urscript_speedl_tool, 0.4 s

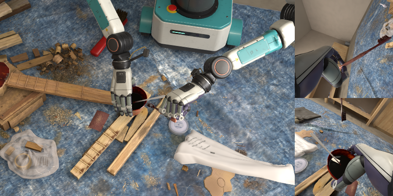R 21 1383 952, 25 97 -4, -14 0 -99, 93, tips 18 -7 122, 22 110 114, 4 102 123, -13 103 120, -28 101 98. L 138 1205 756, -21 75 -63, 86 44 24, 0, tips 18 -38 104, 19 -55 103, 7 -32 70, -8 -29 64, -17 -31 56. Camera 1551, 5 82 57, 100 -6 0

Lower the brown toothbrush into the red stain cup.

speedl(in_tool([0.000, 0.000, 0.000, 0.00, 0.00, 0.00]), a=5) # right
rq_move(30) # right
set_thumb([0.000, 0.000, 0.000]) # right
set_index([0.000, 0.000, 0.000]) # right
set_middle([0.000, 0.000, 0.000]) # right
set_ring([0.000, 0.005, -0.002]) # right
set_little([0.000, 0.000, 0.000]) # right
speedl(in_tool([0.054, 0.003, 0.012, 0.03, 0.03, 0.01]), a=5) # left
rq_move(255) # left
set_thumb([0.000, 0.000, 0.000]) # left
set_index([0.000, 0.000, 0.000]) # left
set_middle([0.000, 0.000, 0.000]) # left
set_ring([0.000, 0.000, 0.000]) # left
set_little([0.000, 0.000, 0.000]) # left
